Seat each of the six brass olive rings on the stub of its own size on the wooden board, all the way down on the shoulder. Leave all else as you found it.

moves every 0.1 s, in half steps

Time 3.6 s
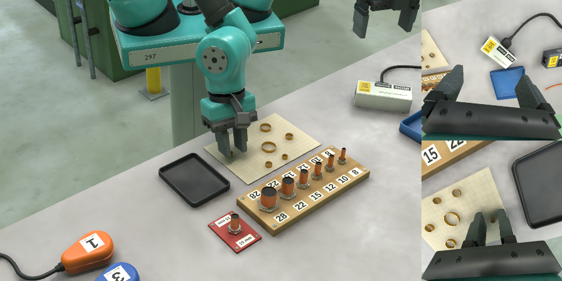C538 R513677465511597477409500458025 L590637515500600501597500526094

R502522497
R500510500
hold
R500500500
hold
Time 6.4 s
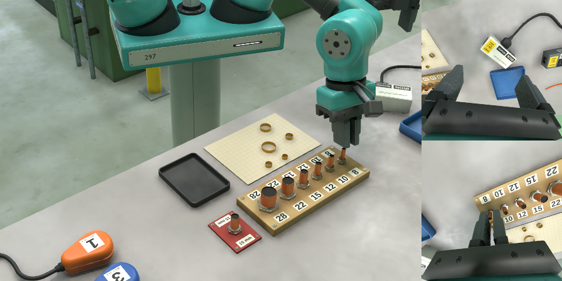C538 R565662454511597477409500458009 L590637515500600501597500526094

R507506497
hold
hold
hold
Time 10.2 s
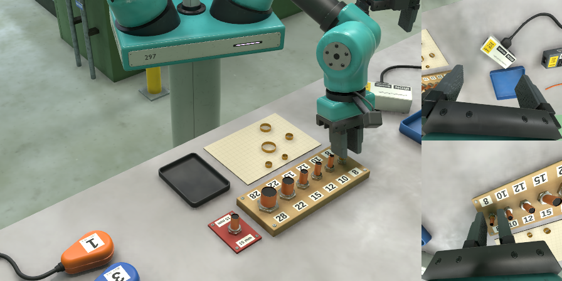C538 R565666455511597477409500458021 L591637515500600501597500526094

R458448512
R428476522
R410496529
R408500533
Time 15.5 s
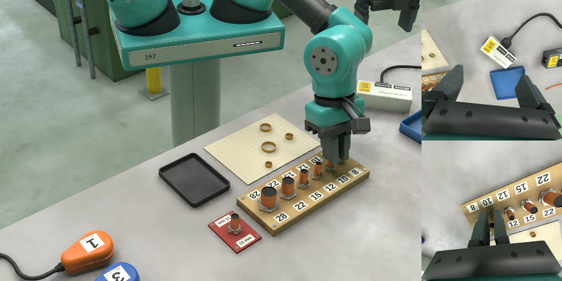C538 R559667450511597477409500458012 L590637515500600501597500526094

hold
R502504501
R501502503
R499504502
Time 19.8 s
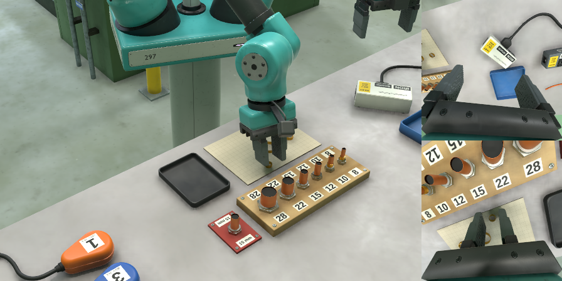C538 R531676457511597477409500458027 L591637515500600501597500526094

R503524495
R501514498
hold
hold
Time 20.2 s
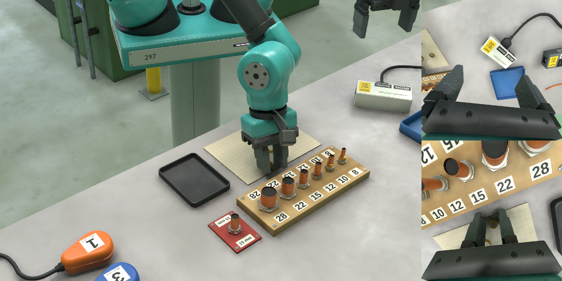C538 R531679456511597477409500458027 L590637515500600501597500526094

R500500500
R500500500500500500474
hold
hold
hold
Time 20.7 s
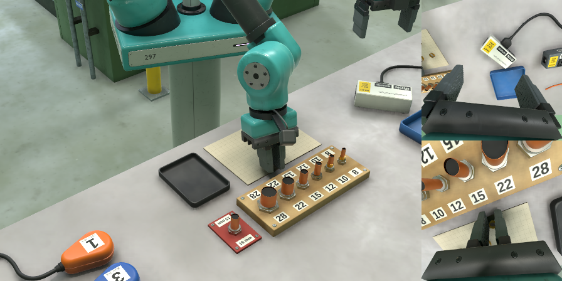C538 R531679456511597477409500458014 L590637515500600501597500526094

hold
hold
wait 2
R500484500
R501464498
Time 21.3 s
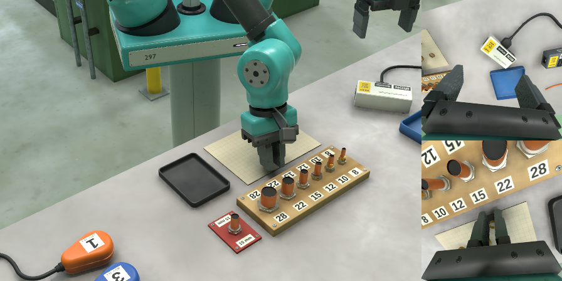C538 R531676456511597477409500458013 L590637515500600501597500526094

R509440494500502500500
R519426488500506500500
R539428479500510500500
R557444464500514500500
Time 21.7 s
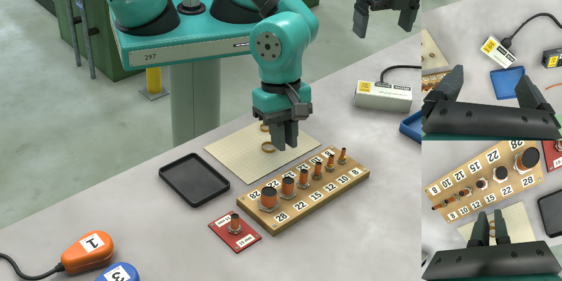C538 R537662453510597476407500463013 L590637515500600501597500526094

R571470456500516500500
R571494456500516500500
R555508468499512502500
R536510480497508501500
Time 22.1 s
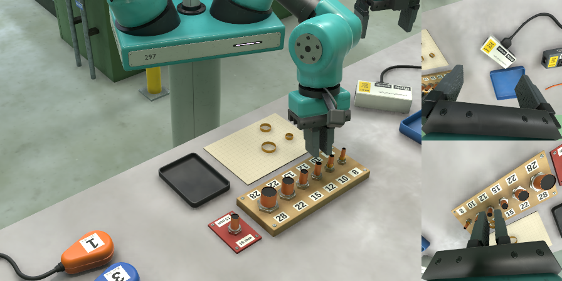C538 R551660445507597475404500473013 L590637515500600501597500526094

R518508490498506499500
R505506496
R501502498500500500500
hold
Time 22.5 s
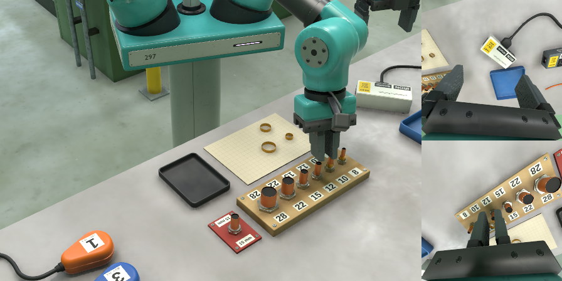C538 R552661444507597475403500474013 L591637515500600501597500526094

hold
hold
R497514501
R497526501
R500526500
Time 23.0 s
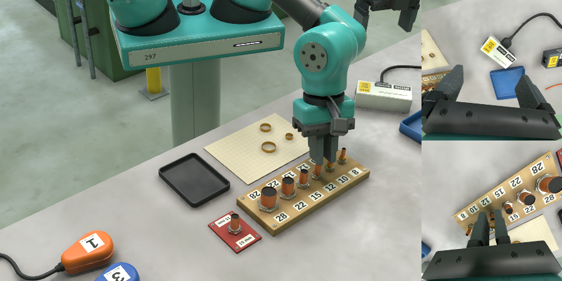C538 R552664444507597475403500474013 L590637515500600501597500526094

R500518500
R500512500
R500506500
R501504503
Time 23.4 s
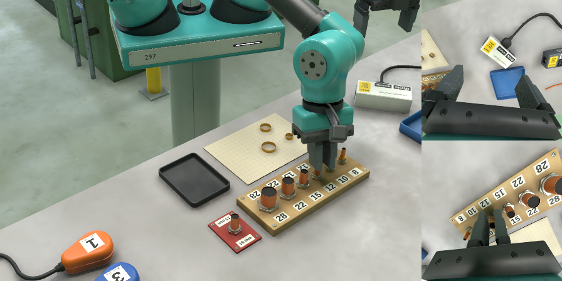C538 R552667444507597475403500474013 L591637515500600501597500526094

R498504503
R500502500
R501504498
R500504500
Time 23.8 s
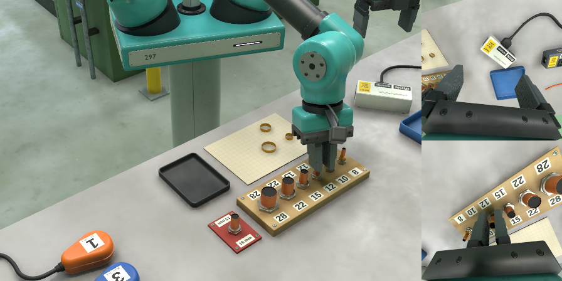C538 R552667444507597475403500474013 L590637515500600501597500526094

R499502502
R499502502
R500506500
hold
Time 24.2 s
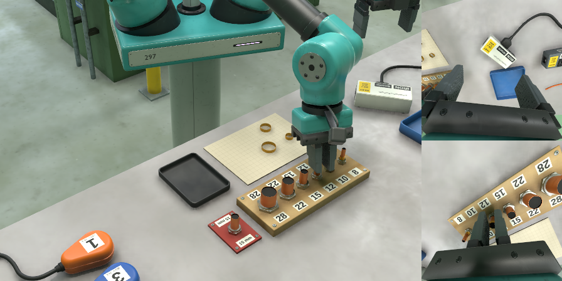C538 R552668444507597475403500474013 L591637515500600501597500526094

hold
hold
R500504500
R500510500
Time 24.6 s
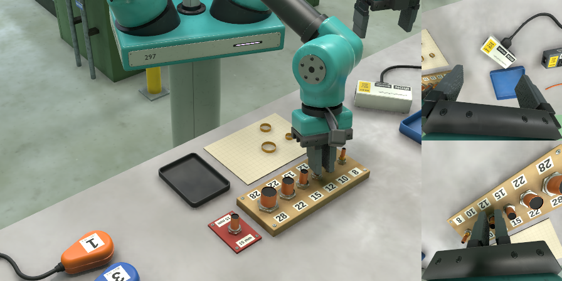C538 R552669444507597475403500474013 L590637515500600501597500526094

R500514500
R500516500
R500516500
R500514500
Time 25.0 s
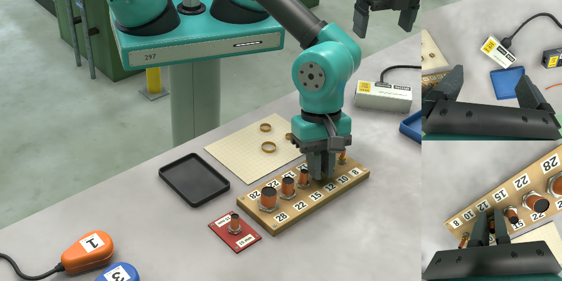C538 R552672444507597475403500474013 L591637515500600501597500526094

R500508500
hold
hold
R500504500500500500510
R500504500500500500508
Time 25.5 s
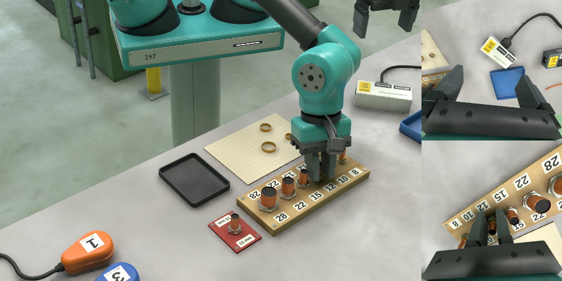C538 R552673444507597475403500474023 L590637515500600501597500526094

hold
hold
R500492500
R500478500
R496466514
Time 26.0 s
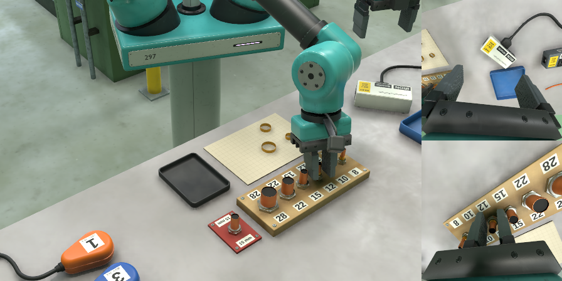C538 R552671444507597475403500474021 L590637515500600501597500526094

R489460540
R483466567
R477482584
R474494592
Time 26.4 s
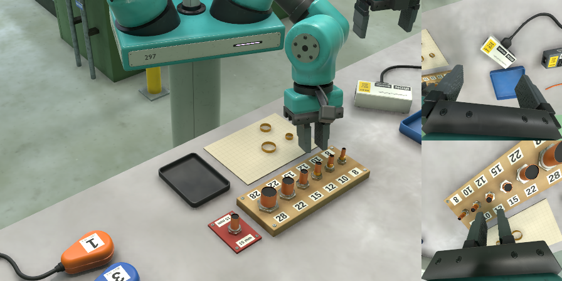C538 R548665457507596474403500474021 L591637515500600501597500526094

R475502595
R475514588
R477526580
R485534559
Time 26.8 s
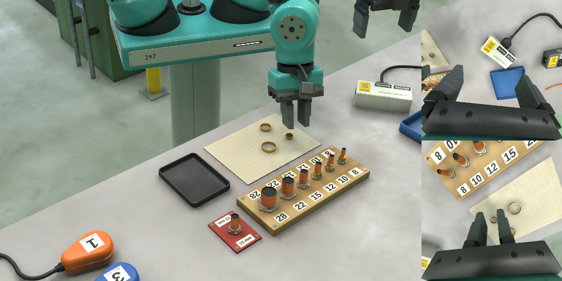C538 R543667476506596474403500474021 L590637515500600501597500526094

R492536533
R495526511
R498512503
R500502500
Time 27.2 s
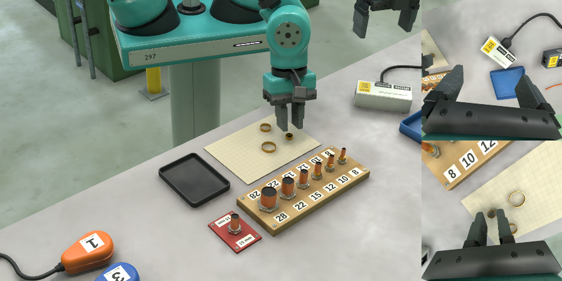C538 R542673481506596475403500474021 L590637515500600501597500526094

hold
hold
R504512493500500500508
R508524486
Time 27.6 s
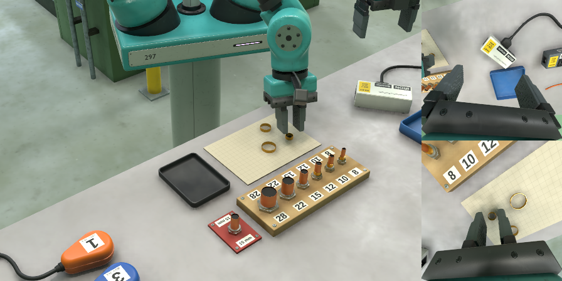C538 R543675480506597475403500474028 L591637515500600501597500526094

R507528488
R503526495
R501514498
R500504500
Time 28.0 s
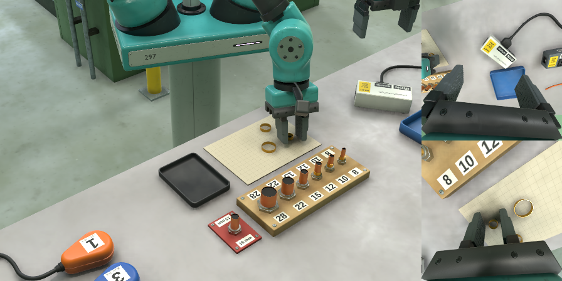C538 R543679479506597475403500475029 L590637515500600501597500526094

hold
hold
R500500500501500498471
hold
hold
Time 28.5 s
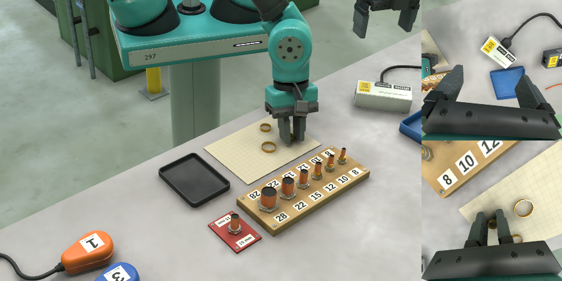C538 R543679479507597475403501474017 L590637515500600501597500526094

hold
hold
hold
R499484497
R500466493
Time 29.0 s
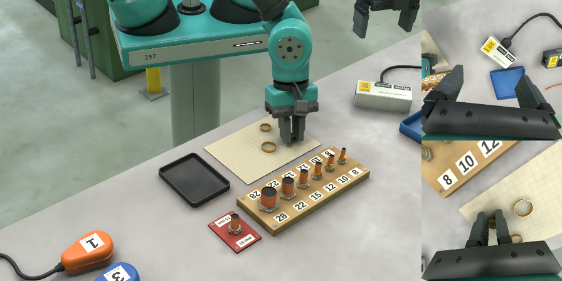C538 R543678478507597475403501474016 L591637515500600501597500526094

R501444479
R502434462499500502500
R503442437
R504464416
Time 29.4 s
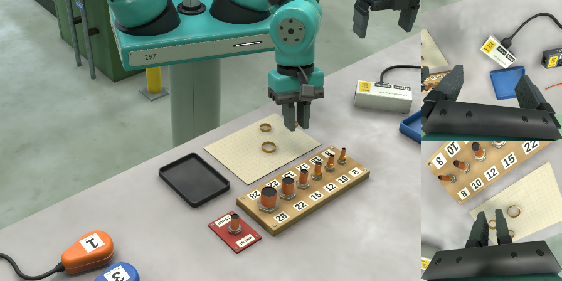C538 R544665470507597475403500474016 L591637515500600501597500526094

R504482402
R504494397
R504502404
R502504412
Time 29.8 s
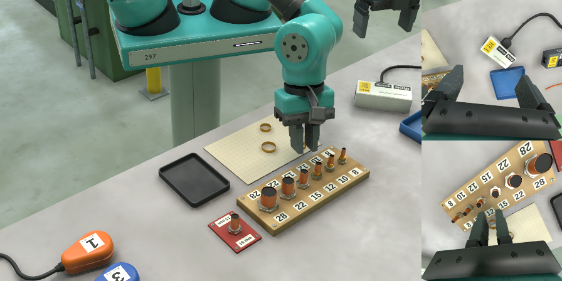C538 R544663448507597475403500474016 L591637515500600501597500526094

R503506434
R501510456
R501508479
R501504494
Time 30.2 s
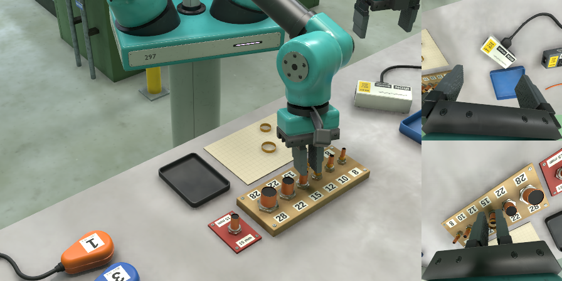C538 R545664438507597475403500474016 L590637515500600501597500526094

hold
hold
hold
R500506500
R499512502
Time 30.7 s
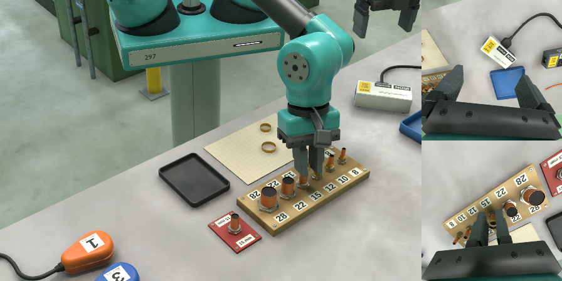C538 R545665438507597475403500474016 L591637515500600501597500526094

R499512502
R500508500
R499506502
R498504503
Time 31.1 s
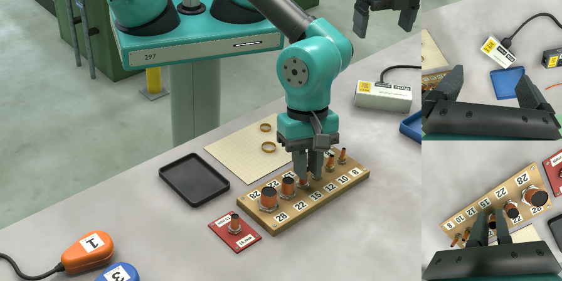C538 R545667438507597475403500474016 L590637515500600501597500526094

R500502500
R501504498
R500504500
R499502502
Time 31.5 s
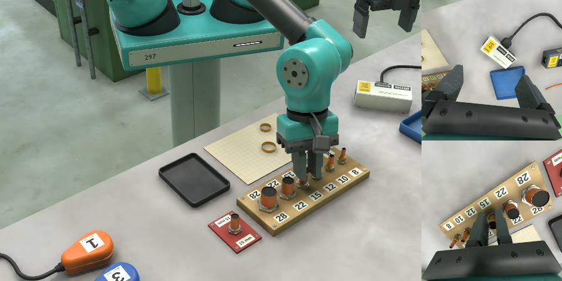C538 R545667438507597475403500474016 L590637515500600501597500526094

R500504500
R500506500
hold
hold
R500504500
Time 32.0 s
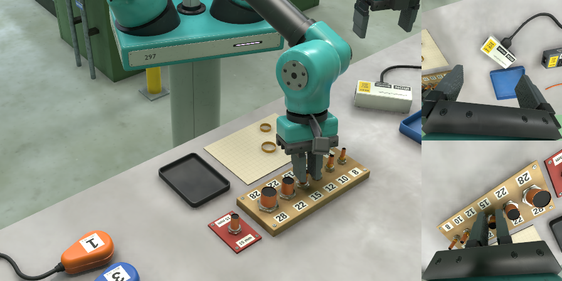C538 R545668438507597475403500474016 L590637515500600501597500526094

R500510500
R500516500
R500518500
R500516500
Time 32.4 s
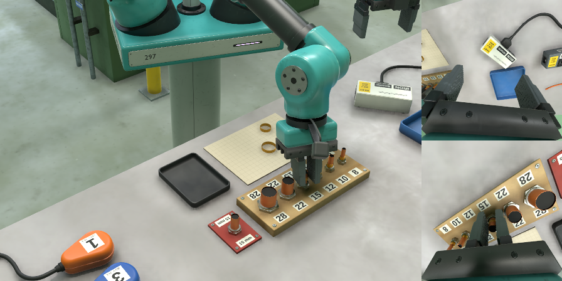C538 R545671438507597475403500474016 L590637515500600501597500526094

R500514500
hold
hold
R500504500500500500510
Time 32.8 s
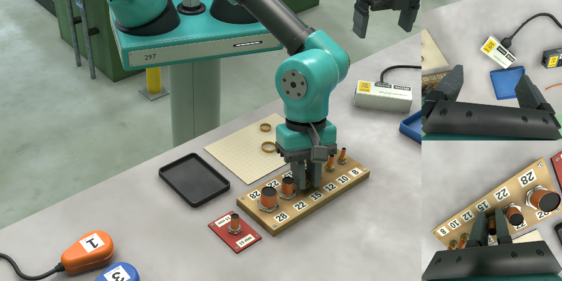C538 R545673438507597475403500474016 L591637515500600501597500526094

R500504500500500500508
R500502500
hold
R500496500
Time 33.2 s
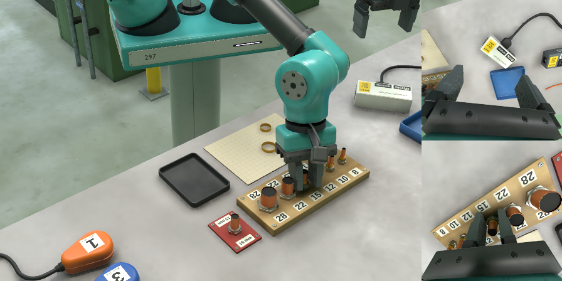C538 R545673438507597475403500474024 L590637515500600501597500526094

R500484500
R500470504
R491464530
R483464560
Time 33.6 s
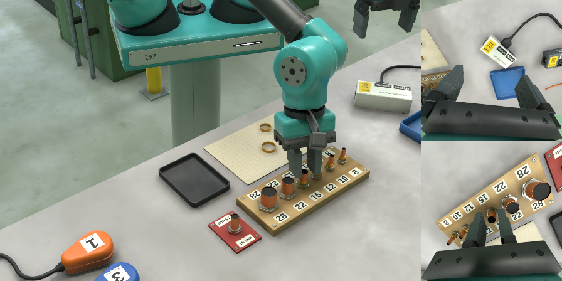C538 R543667443507596475403500474024 L590637515500600501597500526094

R476474582
R473490591
R471494597
R472498596
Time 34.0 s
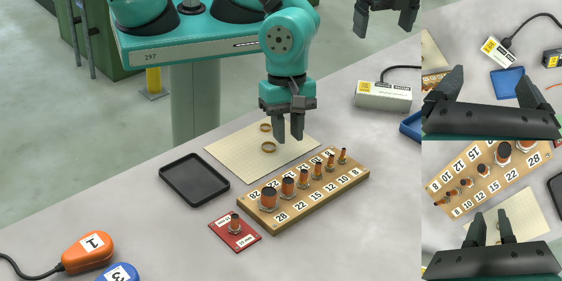C538 R537664463507596474403500474024 L591637515500600501597500526094

R472504596
R473510594
R475520588
R479530576503500499500
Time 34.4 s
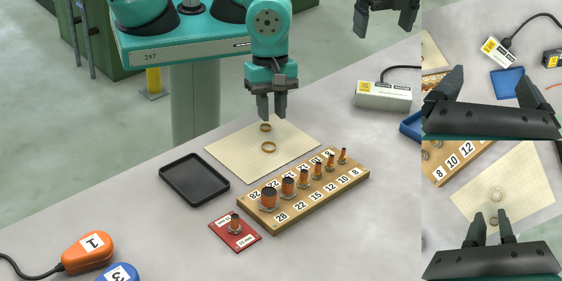C538 R532668483507596474403500474024 L590637515500600501597500526094

R485536552
R492532525
R498520508
R501506503
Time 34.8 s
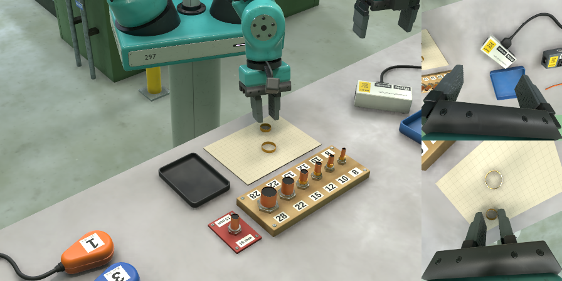C538 R530673488507597475403500474024 L590637515500600501597500526094

hold
R500500500
R501502498500500500512
R504512493
R507522488
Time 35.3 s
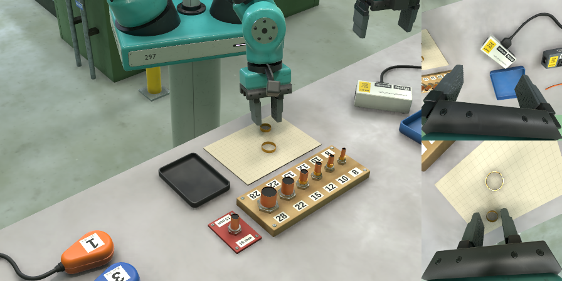C538 R531675487507597475403500475036 L591637515500600501597500526094

R505528489
R503526495
R501514498
hold
